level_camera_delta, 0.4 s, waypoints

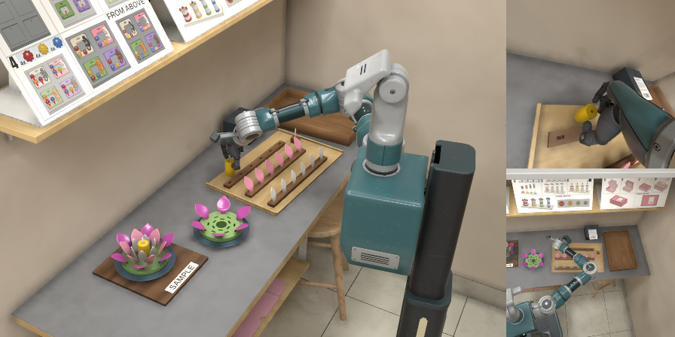R -76 1078 1630, -2 100 -1, -42 0 91, 27, tips 16 18 107, 16 75 108, 7 44 69, -10 41 61, -21 40 55. Base. Camera 1125, 0 56 83, 100 0 0

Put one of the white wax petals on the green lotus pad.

R500455500500500500499t500500500i500500499m499500504r500500505l500500504 B500500500
